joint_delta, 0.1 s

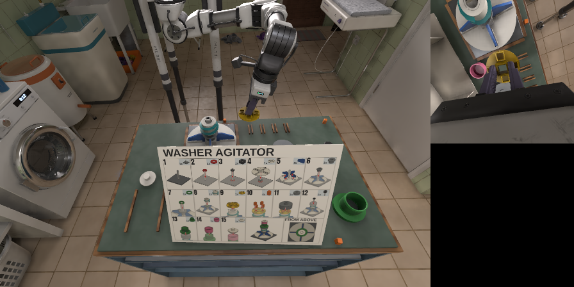R joints -85 97 81 93 68 98 88, 654 271 190, -5 -24 -97, -98 18 0, 24. Torso joints 679. Base. Camera 1147 185 627, -62 -5 -78, 0 100 -7

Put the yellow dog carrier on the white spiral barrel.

R515517482554470481398477 B500500500
